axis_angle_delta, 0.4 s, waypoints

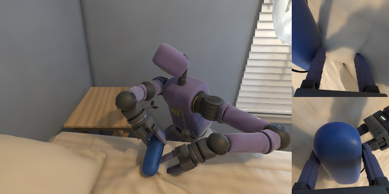R 439 157 773, -32 49 -81, -28 77 57, 58. L 447 216 722, 66 -54 -53, -36 39 -85, 42. Camera 747 488 1172, -56 -70 -45, -78 63 0

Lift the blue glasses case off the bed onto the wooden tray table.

right position: -0.1 0.0 -0.1; rotation: -0.82 0.53 -0.22 1.1; gripper: 4.9
left position: 0.0 0.0 0.0; rotation: -0.66 0.74 0.12 0.1; gripper: 4.6
